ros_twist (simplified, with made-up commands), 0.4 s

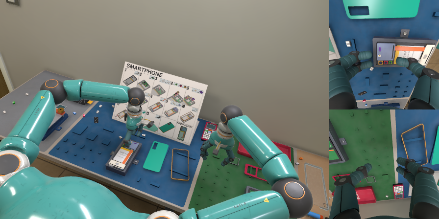R 498 -307 129, 1 2 -100, 11 99 2, 56, tips 0 -37 145, 12 36 147, -12 36 147. L 506 52 63, -8 1 -100, -100 1 8, 47, tips 0 33 129, 12 -32 131, -12 -32 131. Base. Camera -161 -262 881, 73 20 -65, 34 -94 9

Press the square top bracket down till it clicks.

right_twist: {linear: {x: 0.000, y: 0.000, z: 0.000}, angular: {x: 0.00, y: 0.00, z: 0.00}}
right_gripper: {position: 0.056}
right_thumb: {thumb_x: 0.000, thumb_y: 0.000, thumb_z: 0.000}
right_index: {index_x: 0.000, index_y: 0.000, index_z: 0.000}
right_middle: {middle_x: 0.000, middle_y: 0.000, middle_z: 0.000}
left_twist: {linear: {x: 0.057, y: 0.001, z: -0.069}, angular: {x: 0.01, y: -0.08, z: 0.00}}
left_gripper: {position: 0.048}
left_thumb: {thumb_x: 0.000, thumb_y: 0.000, thumb_z: 0.000}
left_index: {index_x: 0.000, index_y: 0.000, index_z: 0.000}
left_middle: {middle_x: 0.000, middle_y: 0.000, middle_z: 0.000}
cmd_vel: {linear: {x: 0.000, y: 0.000}, angular: {z: 0.000}}
